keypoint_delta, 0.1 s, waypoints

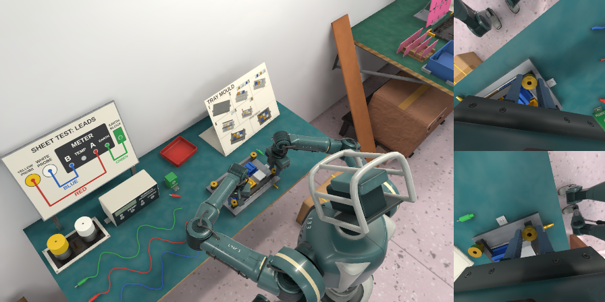R 273 1295 964, 1 100 0, 57 0 -82, 29. L 90 1294 792, 0 100 -1, -100 0 7, 29. Base. Camera 1362, 3 77 64, 100 -4 0

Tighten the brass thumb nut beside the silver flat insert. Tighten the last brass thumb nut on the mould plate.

R500500499503500494495499503 L500500500505500500495500499 B501500500
